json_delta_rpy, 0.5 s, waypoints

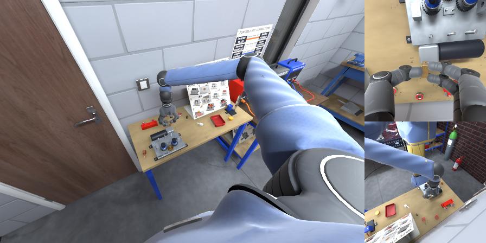R 780 -251 90, 1 -1 -100, 12 99 -1, 8, tips 0 -16 158, 15 14 159, -15 14 160. Base. Camera 130 -42 812, 62 -30 -72, -44 -90 0

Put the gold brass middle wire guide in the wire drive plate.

{"arm": {"position": {"x": -68.3, "y": 35.3, "z": 3.7}, "rotation": {"roll": 0.2, "pitch": -0.1, "yaw": -43.6}, "grip": 0.00, "thumb": {"thumb_x": 0.0, "thumb_y": 11.9, "thumb_z": -7.4}, "index": {"index_x": 0.0, "index_y": -9.9, "index_z": -5.5}, "middle": {"middle_x": 0.0, "middle_y": -10.5, "middle_z": -5.8}}}
